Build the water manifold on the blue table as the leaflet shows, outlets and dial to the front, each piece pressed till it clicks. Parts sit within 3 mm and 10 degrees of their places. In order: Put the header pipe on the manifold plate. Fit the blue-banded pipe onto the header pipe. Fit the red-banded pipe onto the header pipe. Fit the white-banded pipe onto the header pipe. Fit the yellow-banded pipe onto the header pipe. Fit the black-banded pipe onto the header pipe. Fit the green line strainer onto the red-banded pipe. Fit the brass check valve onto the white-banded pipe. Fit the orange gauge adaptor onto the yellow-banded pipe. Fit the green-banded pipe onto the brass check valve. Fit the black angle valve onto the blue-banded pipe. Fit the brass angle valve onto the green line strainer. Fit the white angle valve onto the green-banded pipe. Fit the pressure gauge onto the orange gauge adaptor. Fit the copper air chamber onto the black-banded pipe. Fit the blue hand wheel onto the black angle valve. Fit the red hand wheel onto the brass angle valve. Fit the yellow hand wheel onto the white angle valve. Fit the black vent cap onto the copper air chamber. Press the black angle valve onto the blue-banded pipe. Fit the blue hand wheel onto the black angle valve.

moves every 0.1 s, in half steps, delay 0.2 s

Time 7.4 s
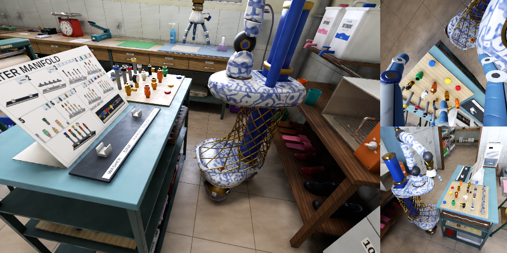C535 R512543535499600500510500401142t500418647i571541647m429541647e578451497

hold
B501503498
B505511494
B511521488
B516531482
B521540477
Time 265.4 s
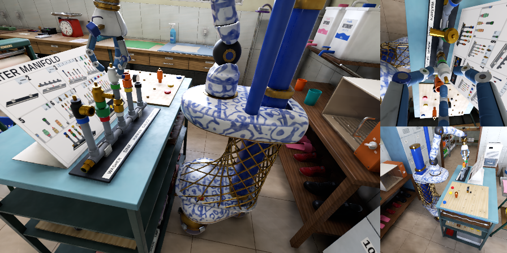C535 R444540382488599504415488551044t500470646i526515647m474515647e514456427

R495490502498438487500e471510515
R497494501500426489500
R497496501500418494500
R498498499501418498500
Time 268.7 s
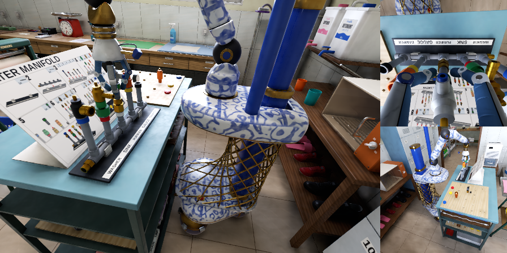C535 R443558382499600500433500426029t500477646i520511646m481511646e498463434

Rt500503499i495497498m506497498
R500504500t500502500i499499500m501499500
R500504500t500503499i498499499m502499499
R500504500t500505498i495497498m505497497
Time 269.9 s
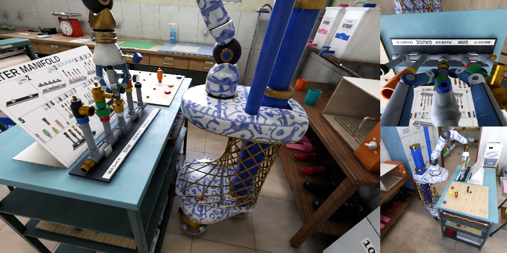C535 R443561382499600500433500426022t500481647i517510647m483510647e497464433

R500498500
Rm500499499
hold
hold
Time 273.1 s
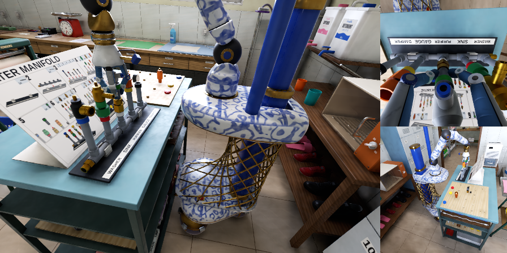C535 R442562382500600499433499426016t500482646i516508646m490506644e495465434

R501536503t500505498
R501538503t500504498i493497497m501499499
Rt500503499i494498498m499500500
Rt500502499i495498498m499501500
Rt500501500i496499499m498501501
hold
R499536502t500502499i495498498m500500501
R500528500t500502499i496498498
R500518500m499500500
R499508502t500501500i497499499m499501500
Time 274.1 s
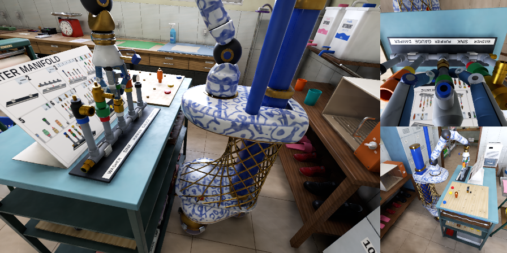C535 R442562382500600499433499425017t500482646i516509647m488507645e495465434

R501498503m498501500
R502494501m499501500
R500492500
R500492500
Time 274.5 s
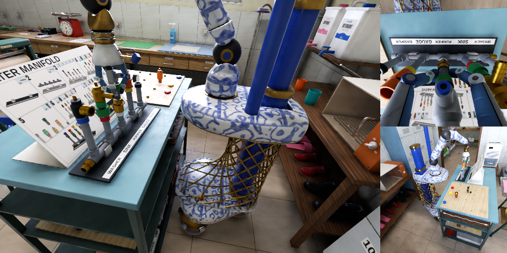C535 R442561383500600500433500426019t500482646i517509647m487507645e496464434

Ri498498499
Rm499500501
hold
Ri496497498m501499499
Rt500504498i493496497m504498498
Rm505498498
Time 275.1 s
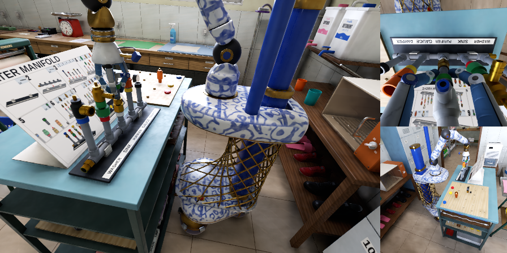C535 R442560382499600500433500426018t500482646i516509647m487507645e497464433

Rt500504498i494496497
Rt500505498i493495496m504498498
R497500501t500506498i492494496m505497498
Rt500507497i490493495m506497497
R497500501
R497500501
hold
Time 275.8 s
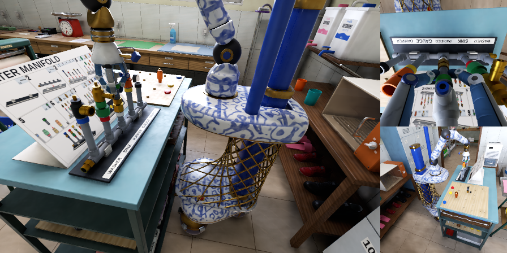C535 R442560383499600500433500426015t500483646i515509646m489506645e496464433

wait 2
Rt500503499i495496498m503499499
Rt500499500i499500500m501500500
Ri501500500m499500500
Rt500499500i501501500m498501500
Rt500498500i502501500m498501500
Rt500497500i502501500m497502500
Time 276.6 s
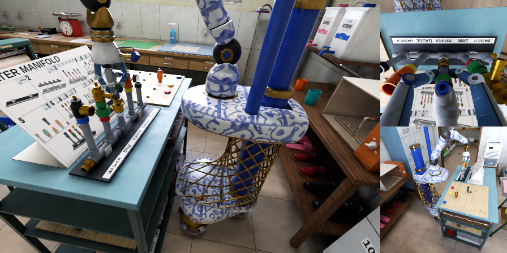C535 R442560383499600500433500426018t500482646i517509647m488507645e496464433

Rt500491500i507504500m491506501
Rt500490500i509505499m488507501
Rm490506501
hold
Ri502501500m497502500
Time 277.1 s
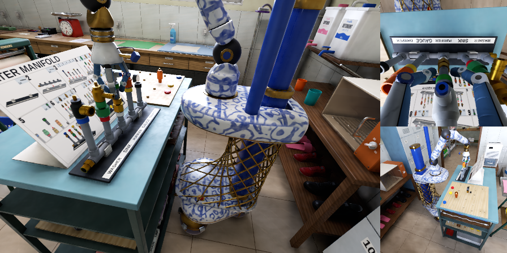C535 R442560383499600500433500426034t500473646i522513647m480512646e496464433

hold
hold
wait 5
R500496500
R500490500501498498500
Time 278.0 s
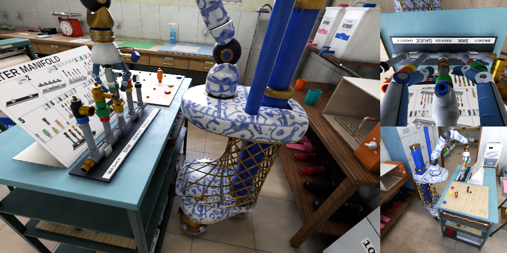C535 R442560383499600500433500426044t500470646i526515646m474515646e496464433

R500484500501498496500
R498480499501496492500
R498474499500494487500
R498472499501494485500
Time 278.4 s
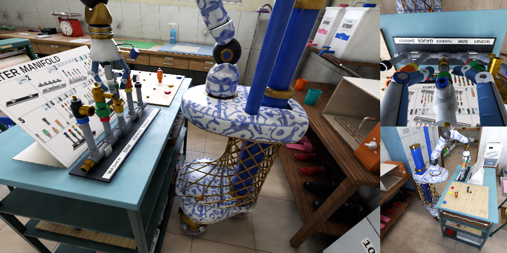C535 R442557383501600501434501425044t500470646i526515646m474515646e496464433

R496472499501492485500
R496472499502492484500
R496476499501492485500
R499480497500494487500
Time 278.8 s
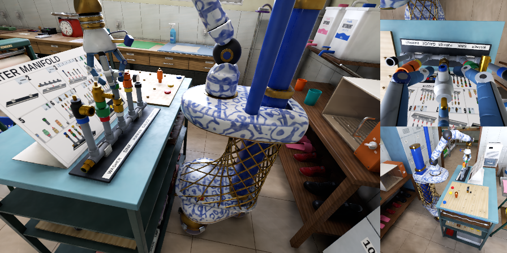C535 R441551382512599502439509421044t500470646i526515646m474515646e493466434

R500488500
R500494500
hold
R500500500
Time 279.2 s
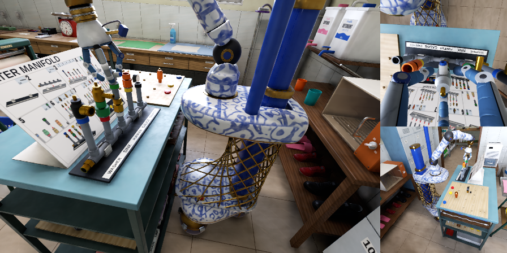C535 R441548382519598502442513419044t500470646i526515646m474515646e489469433

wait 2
Rt500502500i499499500m501499500
Rt500504500i497498500m503498500
hold
Rt500504500i496498500m503498500
Rt500504500m503498500
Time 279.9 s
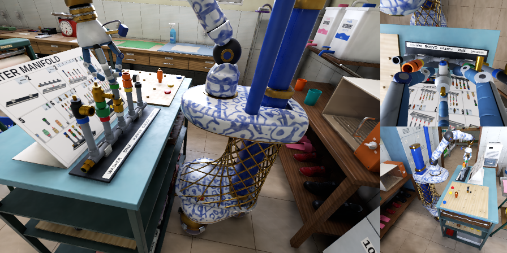C535 R441548382519598502442513419040t500473646i525514646m475514646e489469433

Rt500504500i497498500m503498500
Rt500504500i497498500m503498500
Rt500504500i497498500m503498500
Rt500499500i497498500m503498500
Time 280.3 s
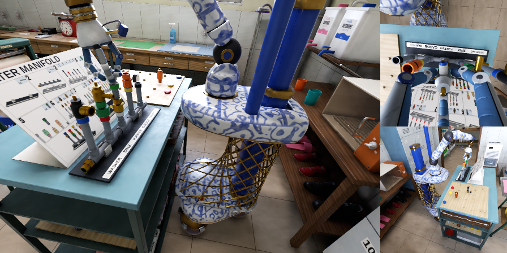C535 R441548382519598502442513419031t500477646i521512646m479512646e489469433

Ri500501500m504498500
Rt500506498i494497498m505497498
Rt500517493i481490490m518490490
Rt500521490i476486485m523487485
Rt500519491
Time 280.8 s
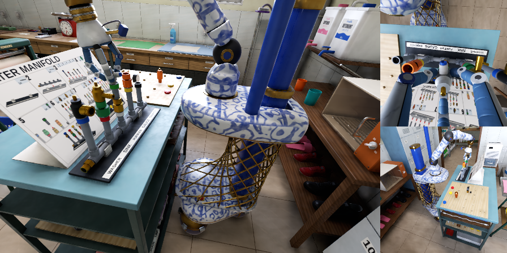C535 R441548382519598502442513419027t500479646i519511646m482510646e489469433

hold
Rt500519491i477486486m523487486
Rt500519490i476486485m524487485
Rt500520490
Ri475485484m525486484
Rt500521489i474485483
Rm526486483
Rt500522488i473484482
Rm527485482
Rt500523488i472484481m528485481
hold
Rt500524487i471483480m529484480
R502498501501500504500i470482479m530484479
R503498499499502508500t500524486i470482478
R504496499500506511500t500525486i469482478m531483478
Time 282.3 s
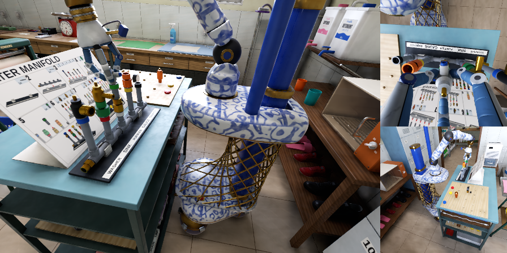C535 R441548382519598502442513419024t500481646i518511646m483510645e489469433

R504498501502506513500
R504498499501506515500
R506498500499506515500
R504498501500506513500
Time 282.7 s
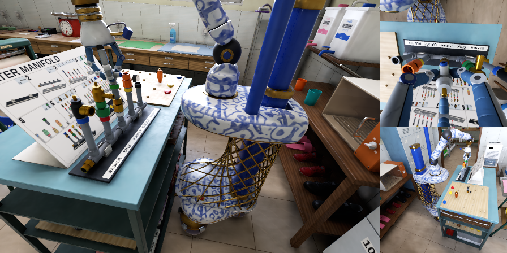C535 R442547382510599503439508422024t500481645i518511646m483511645e494465433

R504498499500504511500
R503498499500502506500
hold
hold
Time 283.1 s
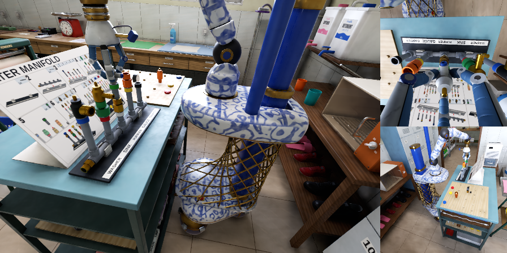C535 R443547382502600502436503424024t500481645i518511646m483511645e499462433

R500504500499500502500t500527483i465481473m533481474
R501508503499500504500t500528483
R501512503i465480472m534480473
R499514502t500527484
R497518501
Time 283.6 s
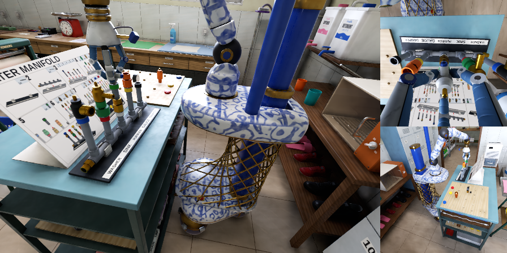C535 R443548382500600502435501424023t500482645i518511645m483511645e501461433

R500520500499500502500
Ri466479474
R500518500500502500500
hold
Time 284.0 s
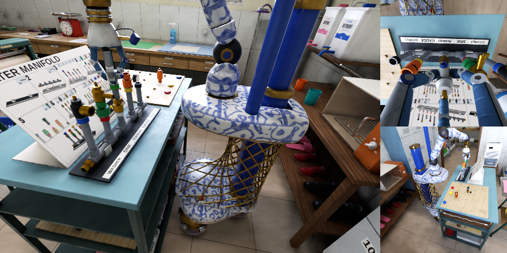C535 R443548382499600501435500424023t500482645i518511644m483511645e501461433

hold
R500518500502500505500t500532479i461477467m538477465
R500518500503500510500t500533477i460476464m539476463
R502518501503500514500
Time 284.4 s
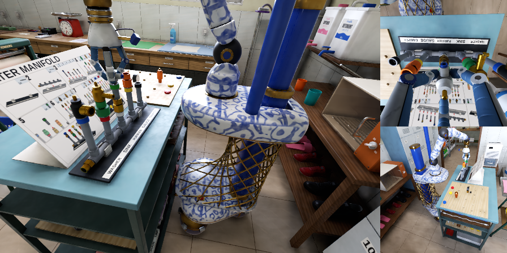C535 R443548382499600501435500424023t500482645i518511644m483511645e501461433

R499520502503500514500m540476463
Rm540476462
hold
hold
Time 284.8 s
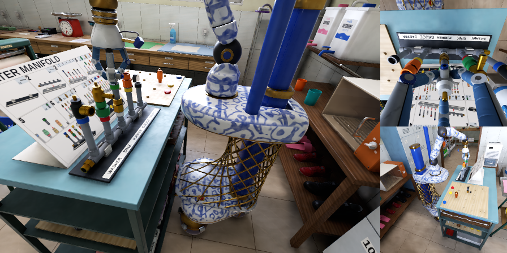C535 R443549382491600503435496424023t500483644i517512644m483511646e505459432

R497512501t500530481i463476469m539477465
R497506501t500529482i464476471m538477467
R497502501t500528483i465477472m537478469
R497500501m536478469
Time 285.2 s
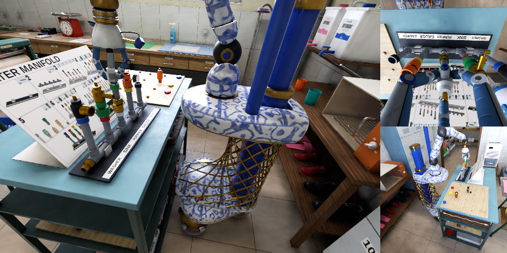C535 R443548382491600503435496424023t500483644i517513644m482511646e506459432

R497500501t500528483i466478473m536479470
R497500501501500503500t500527484i466478474
hold
Rm535479471
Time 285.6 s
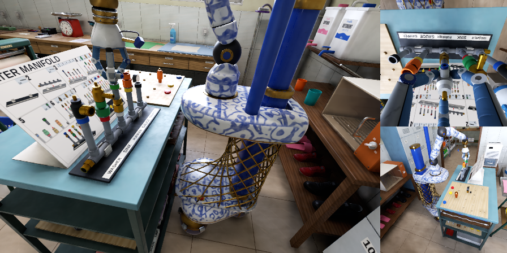C535 R443548382491600503435496424023t500482644i517512644m482511646e506459432

hold
hold
R499502502502500505500i467479475m535480472
R500502500503500510500
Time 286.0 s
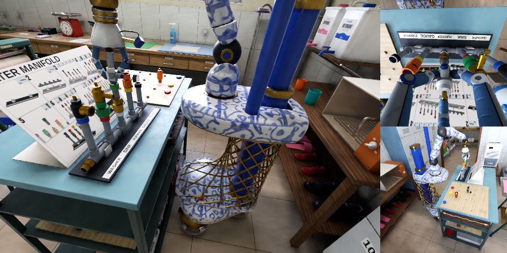C535 R443548383491600503435496424023t500482644i517512644m482511646e506459432

R500502500502500511500
R502502501502500511500
R500502500502500511500
R502502501503500510500
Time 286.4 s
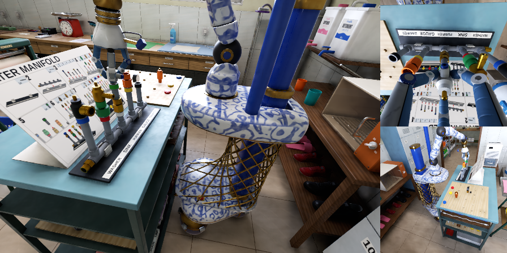C535 R443548383485599504436494424023t500482644i517512644m482511646e508458431

hold
R499504502501500503500
hold
hold
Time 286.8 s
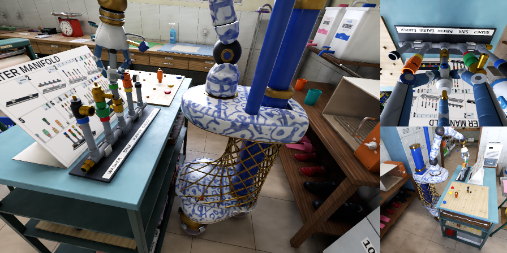C535 R443547383480598506436491424023t500482644i517512644m482511646e512456430

R498506499
R500510500
R499514502
R499516502
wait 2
